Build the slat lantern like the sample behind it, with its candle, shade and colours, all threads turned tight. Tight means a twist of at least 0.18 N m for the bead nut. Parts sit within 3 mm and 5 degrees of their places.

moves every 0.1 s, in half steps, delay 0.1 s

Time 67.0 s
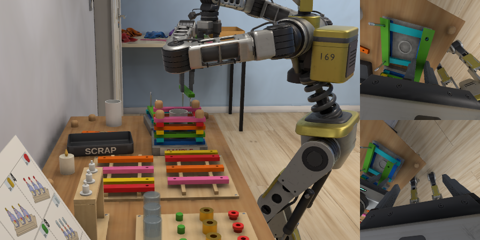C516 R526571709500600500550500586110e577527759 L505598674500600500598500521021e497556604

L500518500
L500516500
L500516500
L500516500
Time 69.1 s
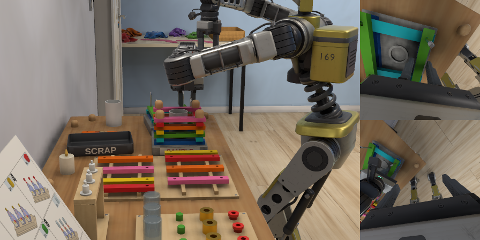C516 R526571709500600500550500586110e577527759 L505617674500600500598500521032e499565602

L500464500500502500500
L499444493500510500500
L499432480500524500500
L501432466500534500500e496460466
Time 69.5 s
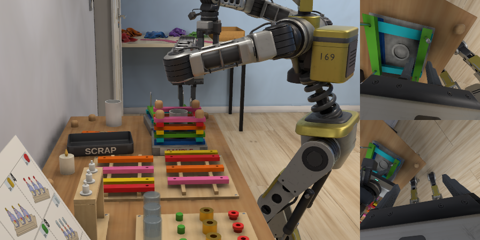C516 R526571709500600500550500586110e577527759 L505608673500600500599500515032e498560601

L500436451500538500500
L499444437500538500500
L499452431500538500500
L499460426498538499500
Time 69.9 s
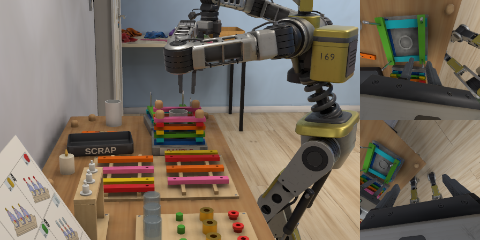C516 R526571709500600500550500586110e577527759 L505596664500600501600500490032e499554592

L498466424498538499500
L499470422498538499500
L499474420500538500500
L498480418500538500500
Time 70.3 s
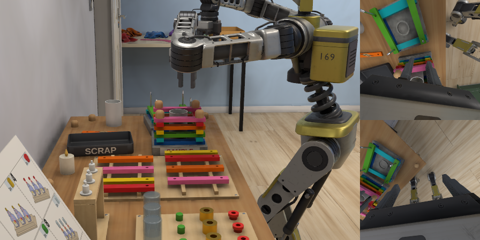C516 R526571709500600500550500586110e577527759 L505588647500600500593500462032e504550577

L499486416498540499500
L499490416498540499500
L499494416500538500500
L499502416500538500500
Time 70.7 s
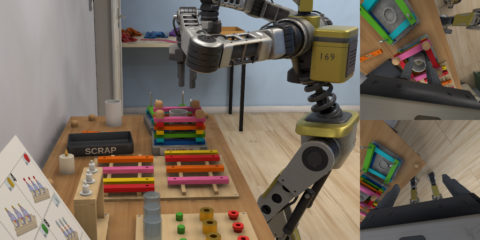C516 R526571709500600500550500586110e577527759 L505584626500600500575500434032e520546555

L498508418498538499500
L498514418498540499500
L499522420500540500500
L501534423499538502500
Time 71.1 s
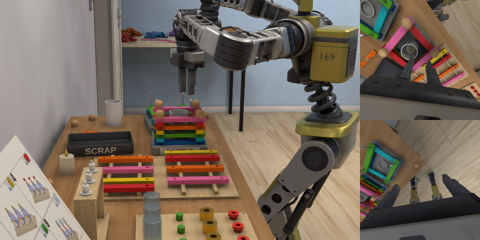C516 R526571709500600500550500586110e577527759 L504586610501600500556500417032e533543545

L498544428499538502500e574486471
L499554437500540500500
L499562448500540500500
L499572459498536499500
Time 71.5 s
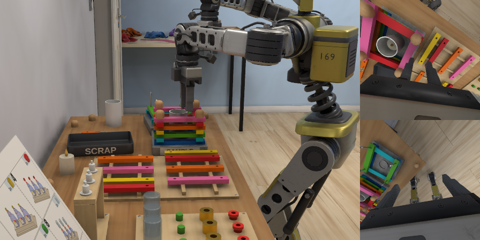C516 R526571709500600500550500586110e577527759 L504595595500600501530500405032e550539539

L498582471500532500500
L500578483499524502500
L501564492
L501542498
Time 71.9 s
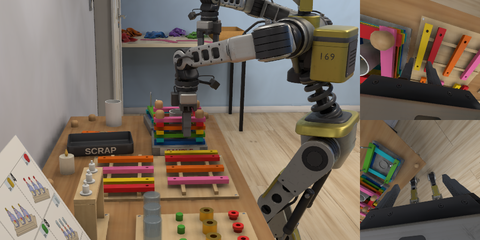C516 R526571709500600500550500586110e577527759 L504614588500600500506500400032e551537538

hold
hold
hold
L500500500
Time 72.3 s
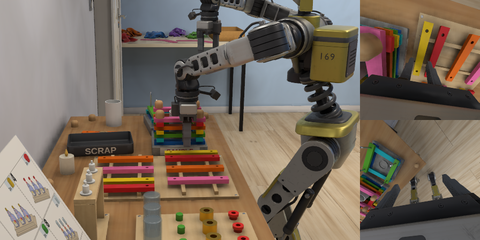C516 R526571709500600500550500586110e577527759 L504617588500600500506500400032e551537539

L500504500
L500518500
L500532500501500498500
L500536500
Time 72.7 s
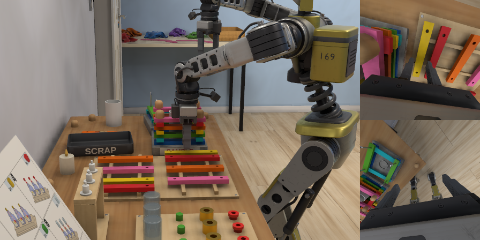C516 R526571709500600500550500586110e577527759 L504621588500600500506500400032e549537539

L500532500
L500518500
hold
hold
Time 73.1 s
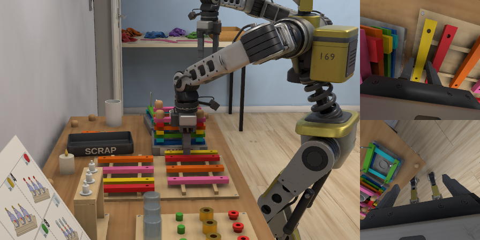C516 R526571709500600500550500586110e577527759 L504625588500600500506500400032e547538540

L502500501500500500468
hold
hold
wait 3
L500480500e512506496
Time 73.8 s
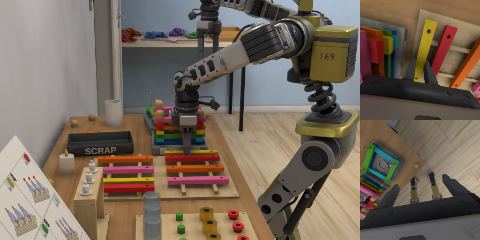C516 R526571709500600500550500586110e577527759 L504625588500600500506500400021e547538540

L500454500e522500494
L499428502e526492493
L499412504500498500500e526494493
L497406514500496500500
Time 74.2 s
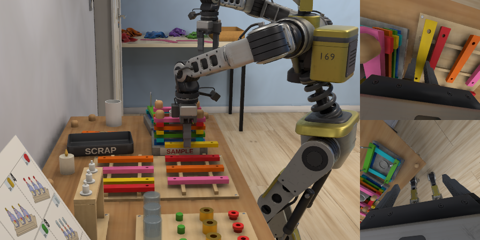C516 R526571709500600500550500586110e577527759 L504614588500600500507500400021e553537538

L494406526500496500500
L491412539500496500500
L487422555501494498500
L485438571501494498500
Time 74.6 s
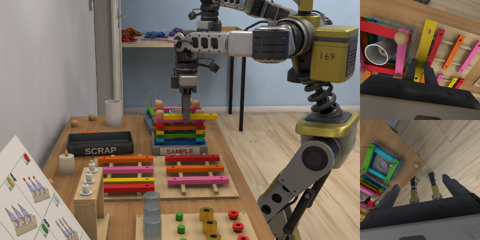C516 R526571709500600500550500586110e577527759 L503596593499600500509500400021e551538538

L481452585500494500500
L480468593500496500500
L479482597500496500500
L481494598500494500500
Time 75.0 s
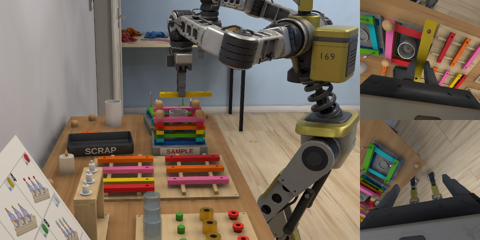C516 R526571709500600500550500586110e577527759 L499584613500600500513500401021e525545551

L480504600500494500500
L480512600502496501500
L479520597502496501500e438514581
L480528593500494500500
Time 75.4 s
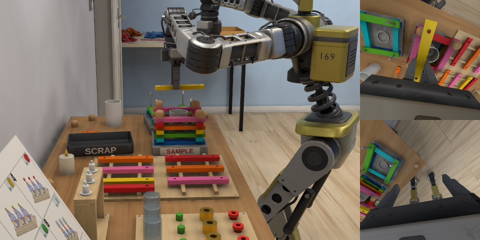C516 R526571709500600500550500586110e577527759 L495585632500600500517500401021e512549564

L482532590
L484536578502496501500
L487538559
L493534534
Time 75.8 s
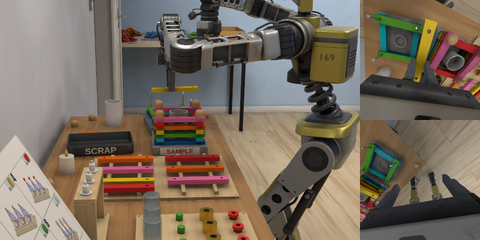C516 R526571709500600500550500586110e577527759 L491593653501600500521500402021e501553584

L497528512
hold
L501504498
hold
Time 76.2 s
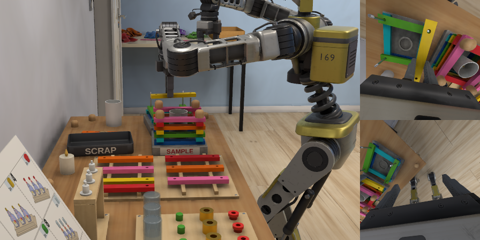C516 R526571709500600500550500587110e577527759 L490598656500600500521500402021e501555585

L500500500
hold
L500506500
L502514501
L502518501
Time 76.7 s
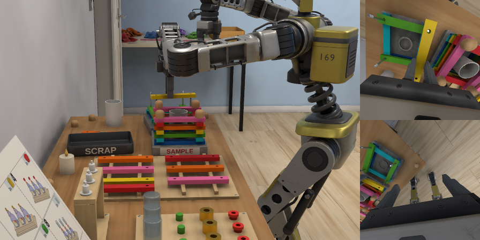C516 R526571709500600500550500586110e577527759 L490599656500600500521500402021e501555585

L500518500
L500516500
L501516498
hold
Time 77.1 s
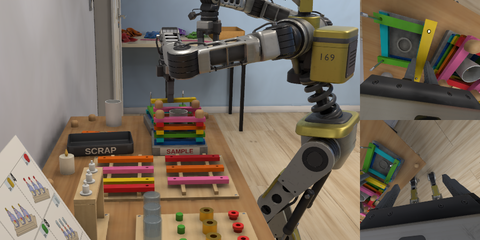C516 R526571709500600500550500586110e577527759 L491602656500600500521500402021e501557585

hold
L500508500
L500508500499500497500
hold
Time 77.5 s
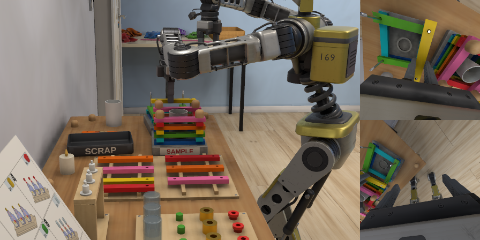C516 R526571709500600500550500586110e577527759 L491602656499600500521500402021e501557585

L501506498
L501498498
L501492498
L500494500
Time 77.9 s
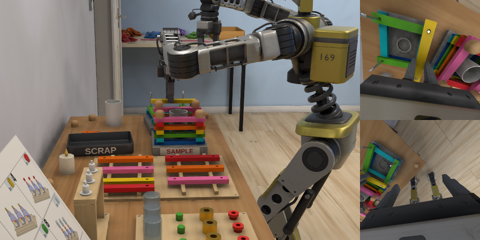C516 R526571709500600500550500586110e577527759 L491602656500600500521500402021e501557585

L500502500
L500508500
L500508500
L500506500
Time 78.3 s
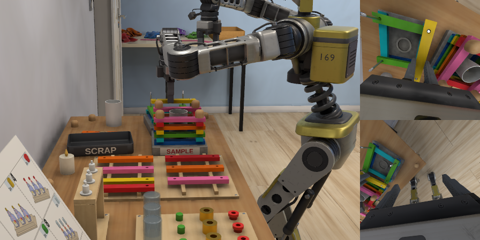C516 R526571709500600500550500586110e577527759 L491603656500600500521500402021e501557585

hold
hold
hold
L500516500
L500534500
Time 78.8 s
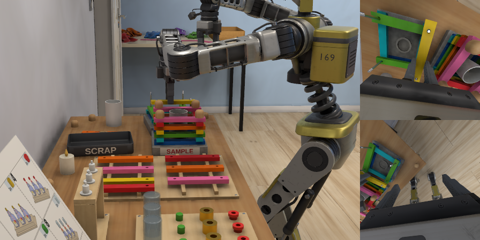C516 R526571709500600500550500586110e577527759 L491604656500600500521500402021e502558585

L500540500
L500536500
L500528500
L500518500
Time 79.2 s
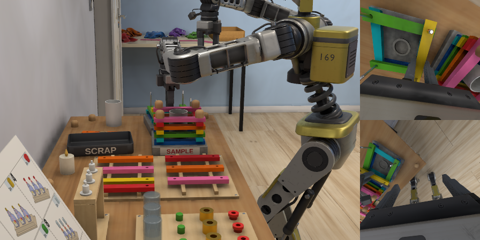C516 R526571709500600500550500586110e577527759 L491611656500600500521500402021e502560585

L500508500
hold
L500504500
hold
L500504500499500502511
